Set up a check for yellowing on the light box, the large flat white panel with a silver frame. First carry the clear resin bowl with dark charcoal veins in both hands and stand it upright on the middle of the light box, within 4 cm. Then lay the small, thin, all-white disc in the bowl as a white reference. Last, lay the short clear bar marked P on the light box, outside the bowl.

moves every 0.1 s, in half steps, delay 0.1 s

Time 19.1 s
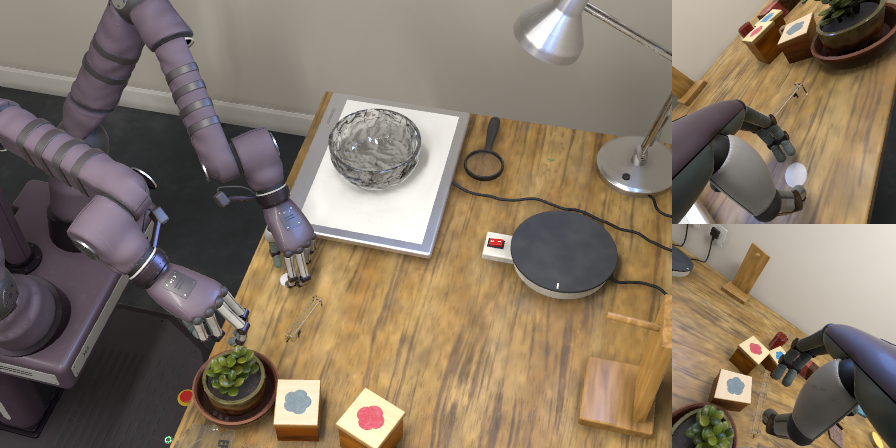C550 R443798450519598492590479462036t514517639i524568640m506567640r491532570l478531562e338743519 L461854521494600497444499583036t515484639i523432641m506433640r491468570l478469562e399754607

L498518500
hold
L498510502m500499501
hold
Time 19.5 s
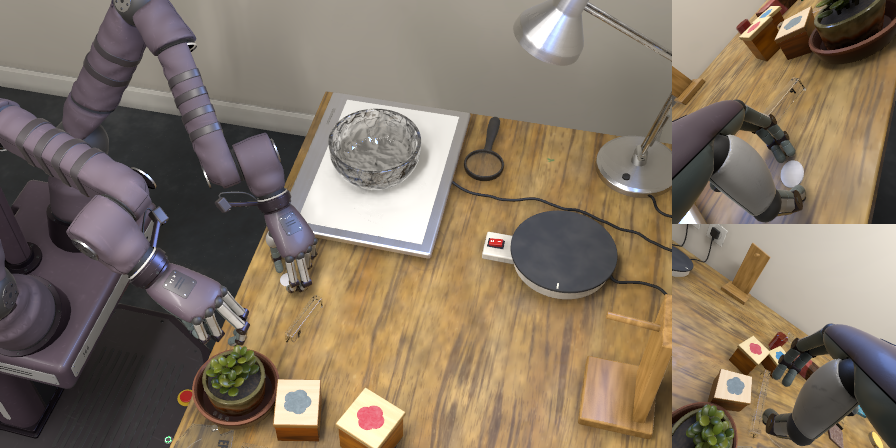C550 R443798450519598492590479462036t514517639i524568640m506567640r491532570l478531562e338743519 L461856521495600497444500583035t515484639i523433640m506434640r491468570l478469562e399754607

Lt500499501
Lm500498502
Lm500497502
Li501499501
hold
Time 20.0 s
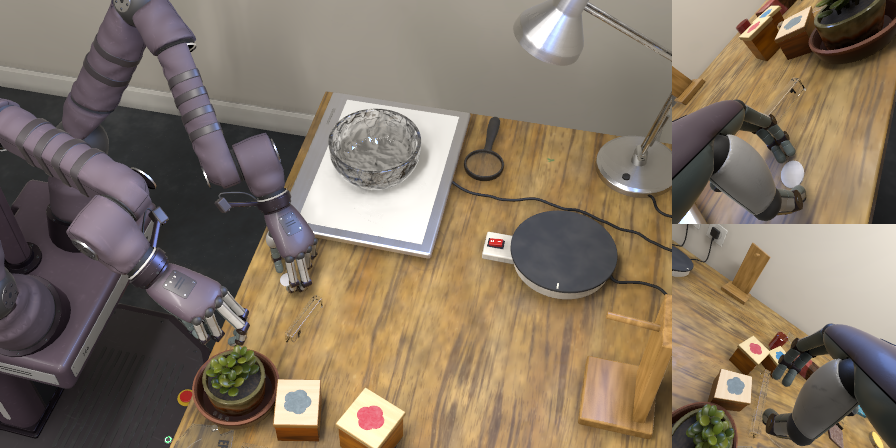C550 R443798450519598492590479462036t514517639i524568640m506567640r491532570l478531562e338743519 L461855521495600497444499583035t515484640i524433641m506434640r491468570l478469562e400754606

L496508504
L496506504t500494500i500505500m500503501
Lm500504501
L496506502i500506500
Lt500495500i500506500m500505500
Lt500495500i500505500m500505500
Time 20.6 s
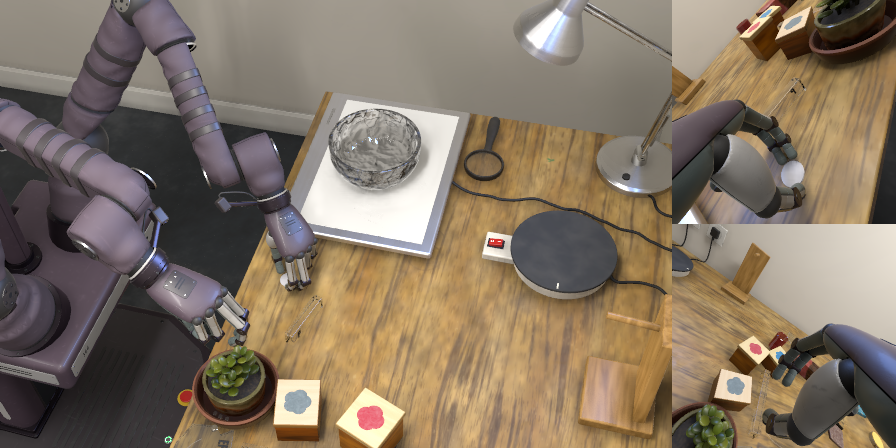C550 R443798450519598492590479462036t514517639i524568640m506567640r491532570l478531562e338743519 L461855521495600497444499583028t515481640i524438641m506437640r491468570l478469562e399754607

Lt500494500i500506500m500505500
Lt500494499i500506499m500505500
L498506502t500493499i500506500m500505500
Li500505500m500499500
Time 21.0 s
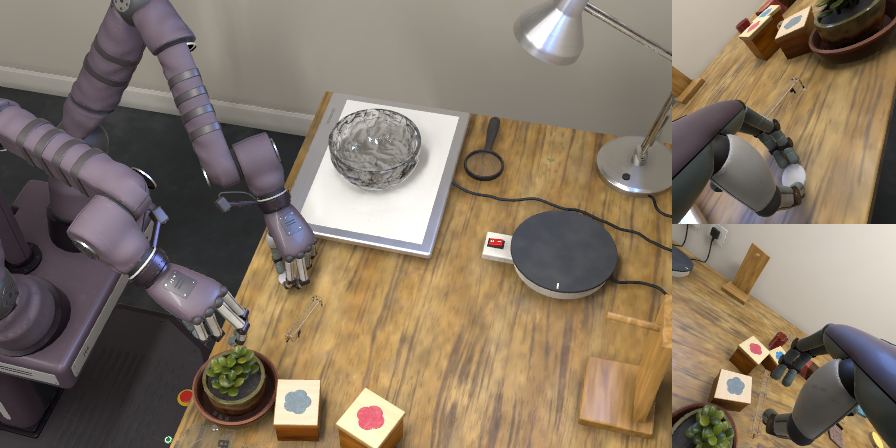C550 R443798450519598492590479462036t514517639i524568640m506567640r491532570l478531562e338743519 L461855521494600498444499583019t515479640i524446640m506442640r491468570l478469562e399754607

Lt500499500i500505500
Li500506500
Lt500497499i499502499m500501500
Lt501492498i498502498m500504499r500499498l500499498
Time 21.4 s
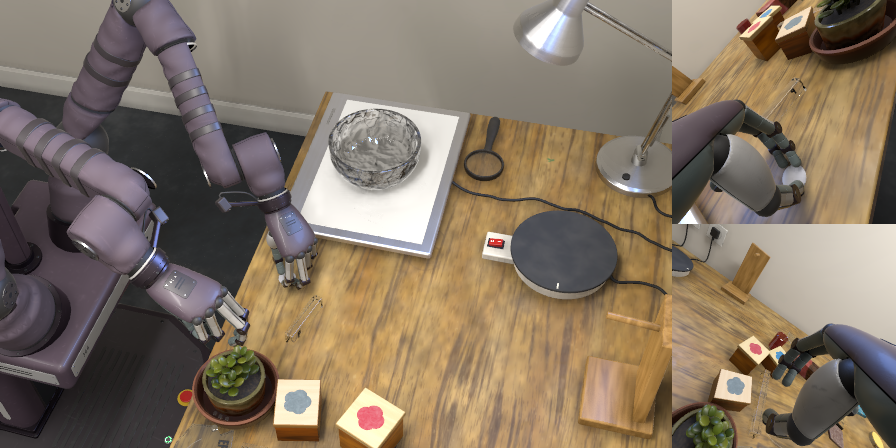C550 R443798450519598492590479462036t514517639i524568640m506567640r491532570l478531562e338743519 L461855521495600497444499583017t515479640i525451641m506441640r491468570l478469562e400754607

Li498502498r500500496l500500497
Lr500500496l500500497
Lt501492499r500500496l500500497
Lr500499496l500499497
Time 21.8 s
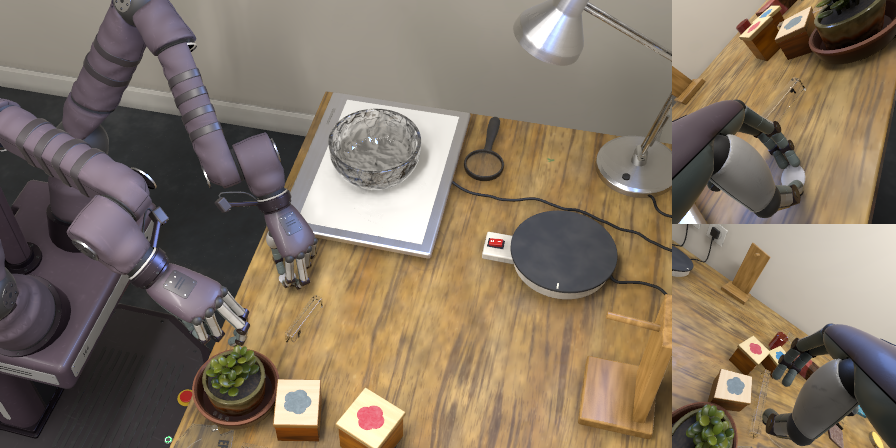C550 R443798450519598492590479462036t514517639i524568640m506567640r491532570l478531562e338743519 L461856521495600497444499583016t514478639i524449640m506443640r491468566l478468559e400754607

L498502502
L498498502r500499497l500499497
L498492502
L496484502r500499498
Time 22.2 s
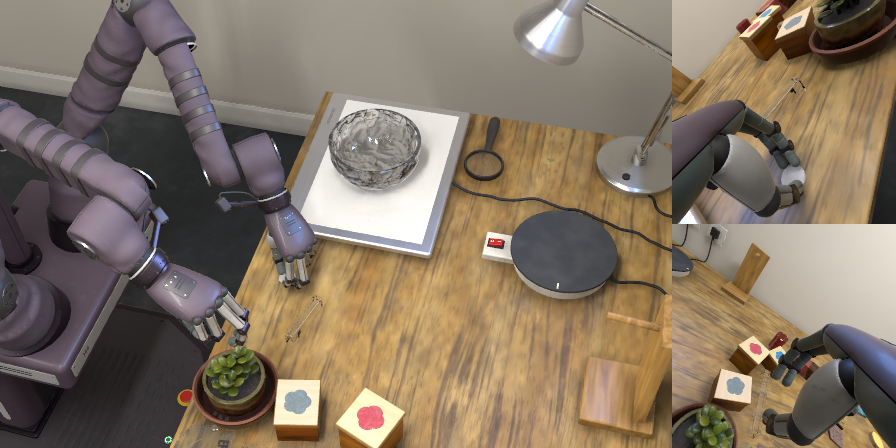C550 R443798450519598492590479462036t514517639i524568640m506567640r491532570l478531562e338743519 L461855521494600497444499583016t514477640i524449641m507442640r491466561l478467555e400754607

L496474502r500498498l499499499
L498466500
L498464500
L498468500
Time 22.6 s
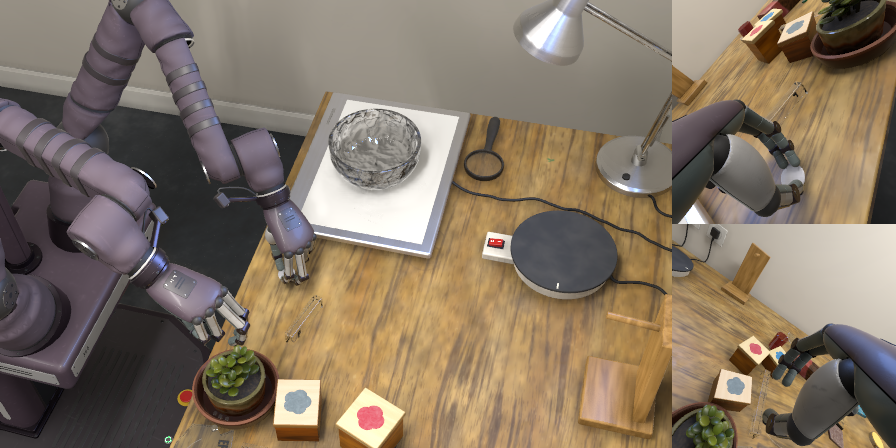C550 R443798450519598492590479462036t514517639i524568640m506567640r491532570l478531562e338743519 L461851521494600497444499583016t514477640i524449641m507442640r491465559l477466554e398753608

hold
hold
hold
hold
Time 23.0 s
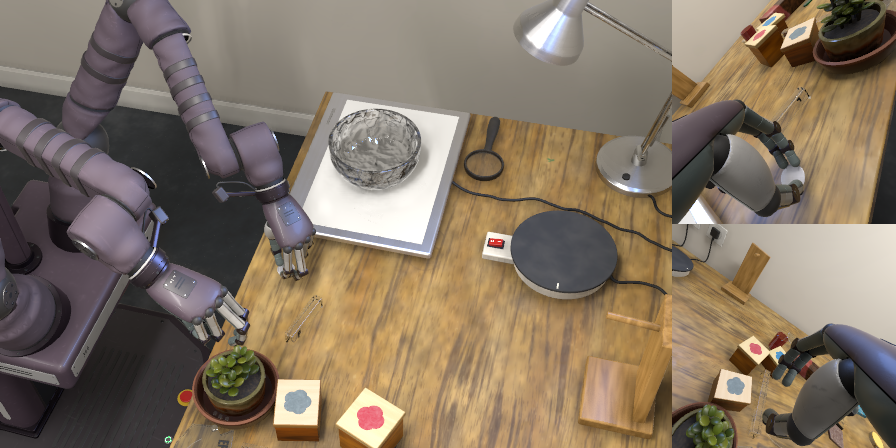C550 R443798450519598492590479462036t514517639i524568640m506567640r491532570l478531562e338743519 L461849521494600497444499583016t514477640i524449641m507442640r491465559l477466554e397753609

hold
L504492508
L511486520
L527476541
L538466561
L554454584
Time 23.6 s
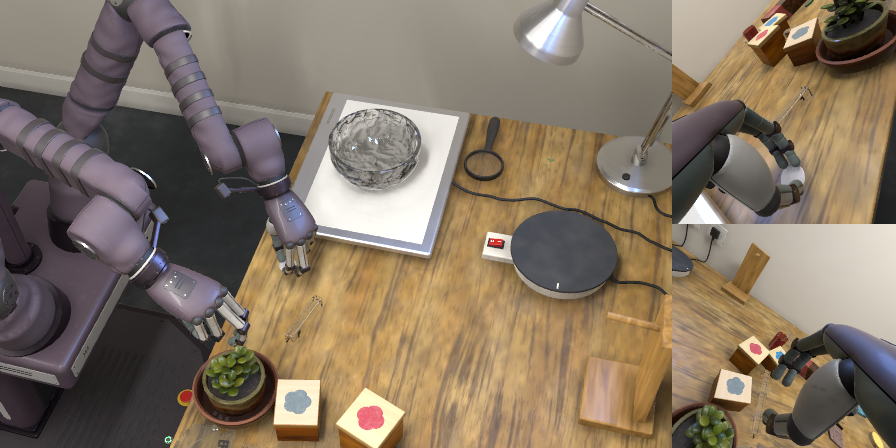C550 R443798450519598492590479462036t514517639i524568640m506567640r491532570l478531562e338743519 L462847524494600497444499583016t514477640i524449641m507442640r491465559l477466554e396753610

L563444598
L569438608
L571434612
L573434616e499516540
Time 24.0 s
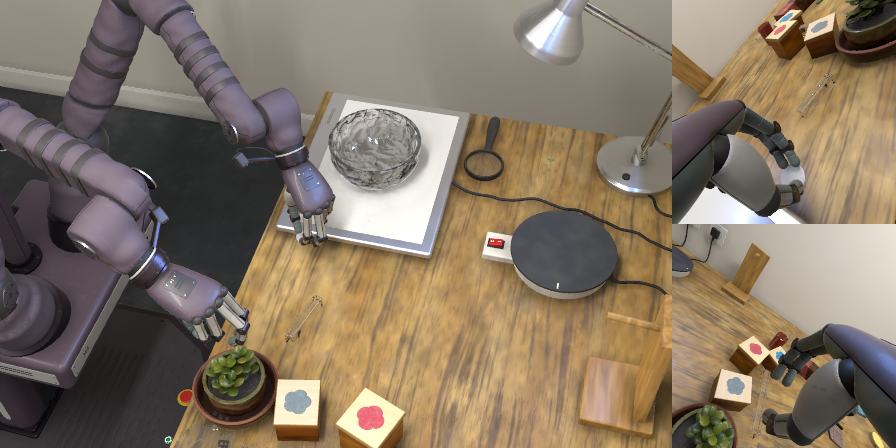C550 R443798450519598492590479462036t514517639i524568640m506567640r491532570l478531562e338743519 L473839539495600497444499583016t514477640i524449641m507442640r491465559l477466554e394754618

L573434616
L573434616
L573434616
L573434616
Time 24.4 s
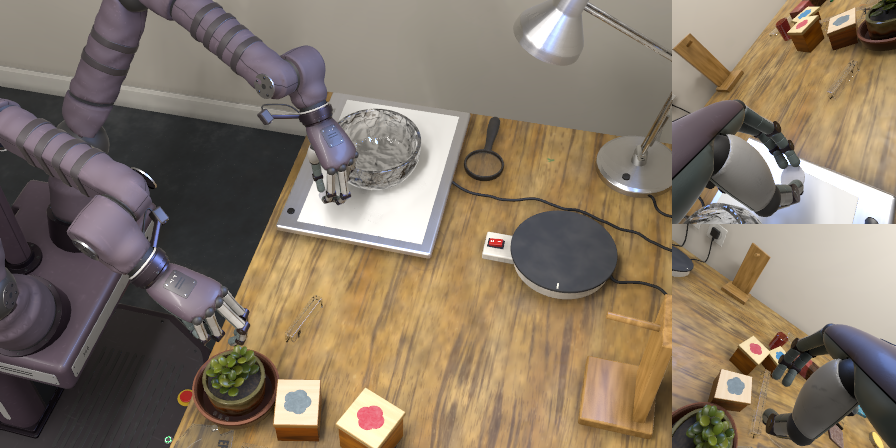C550 R443798450519598492590479462036t514517639i524568640m506567640r491532570l478531562e338743519 L483830555495600497444499583016t514477640i524449641m507442640r491465559l477466554e394756622

L573436616
L571438612
L567446608
L559464596
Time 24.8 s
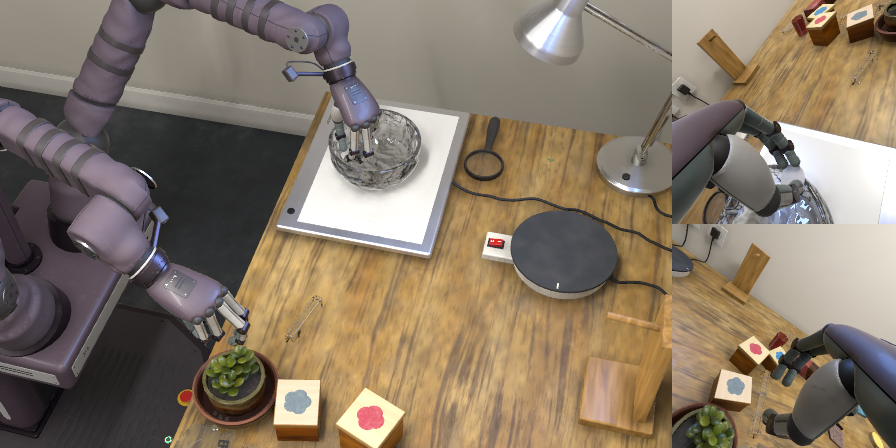C550 R443798450519598492590479462036t514517639i524568640m506567640r491532570l478531562e338743519 L495820572494600497444499583016t514477640i524449641m507442640r491464559l477466554e398760625

L550488582
L536520559
L523548541e523530521
L513572522
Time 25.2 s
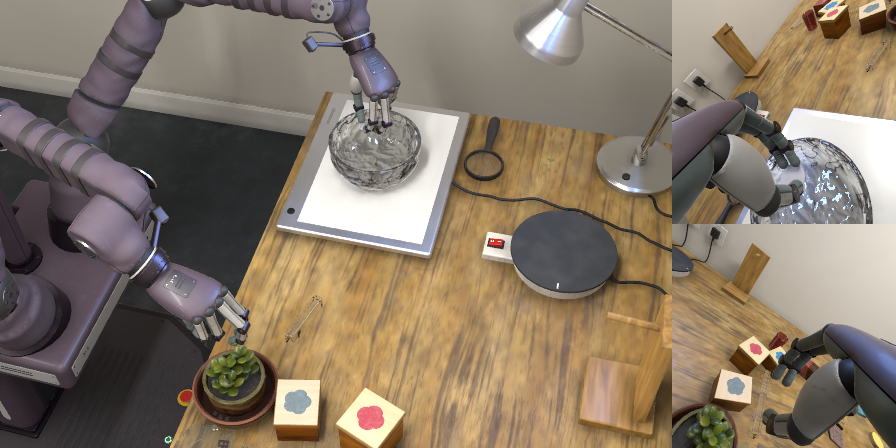C550 R443798450519598492590479462036t514517639i524568640m506567640r491532570l478531562e338743519 L503817586494600497444499583016t514477640i524449641m507442640r491465559l477466554e404765627

L508586512
L502598504
L500600502
L498598502
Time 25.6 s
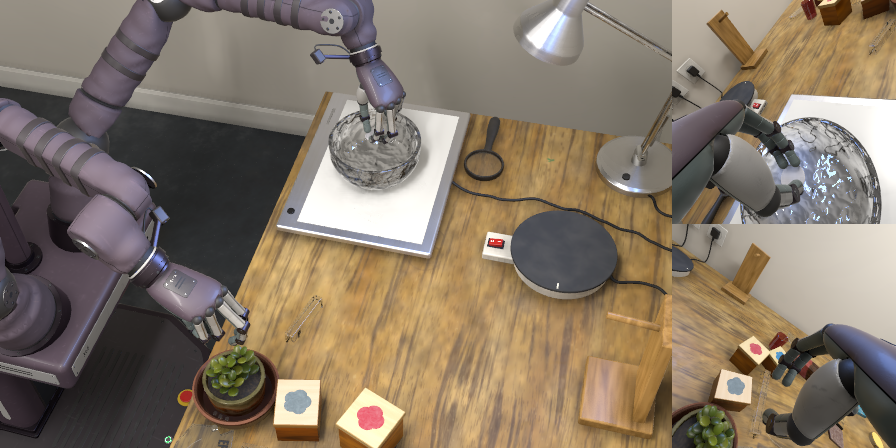C550 R443798450519598492590479462036t514517639i524568640m506567640r491532570l478531562e338743519 L505831589494600497444499583016t514477640i524449641m507442640r491465559l477466554e407770631

L496588500
L496570500
L496552498
L498534500
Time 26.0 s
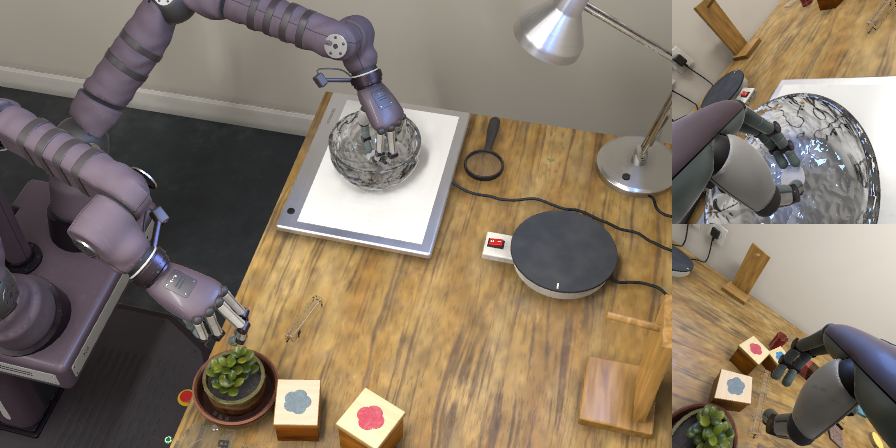C550 R443798450519598492590479462036t514517639i524568640m506567640r491532570l478531562e338743519 L505844589494600497444499583016t514477640i524449641m507442640r491465559l477466554e408772633

L498520498
hold
hold
hold
